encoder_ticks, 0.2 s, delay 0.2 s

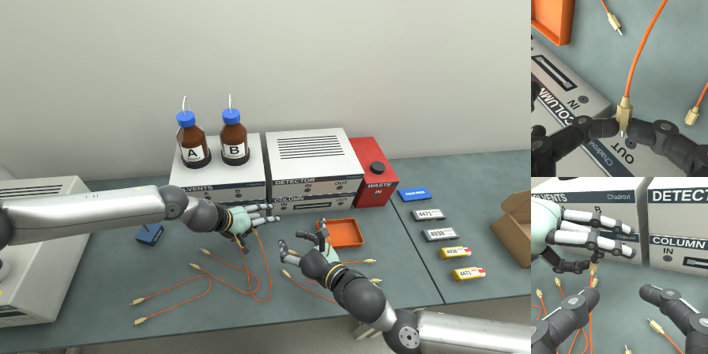R joints 9 57 -74 130 36 -30 127, 442 -109 189, 80 42 -43, 42 -90 -11, 36, tips 0 -28 145, 23 101 131, 0 26 146, -23 101 131. L joints 70 34 -104 101 -30 -20 72, 526 -12 123, 29 -51 -81, -25 77 -58, 5, tips 0 15 129, 23 -77 145, 0 -8 131, -23 -78 145. Torso joints 854. Base. Camera 133 -8 798, 66 -6 -75, -10 -100 0
2153,2702,1209,3526,2452,1702,3492,36,0,-28,145,23,101,131,0,26,146,-23,101,131,2845,2431,869,3199,1709,1826,2864,5,0,15,129,23,-77,145,0,-8,131,-23,-78,145,854,0,0,2048

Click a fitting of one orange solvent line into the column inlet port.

2210,2624,1189,3498,2359,1699,3591,36,0,-28,144,23,103,129,0,26,146,-23,103,129,2643,2578,857,3264,2207,1983,2644,0,0,10,127,23,-77,146,0,1,126,-23,-78,145,854,0,0,2048
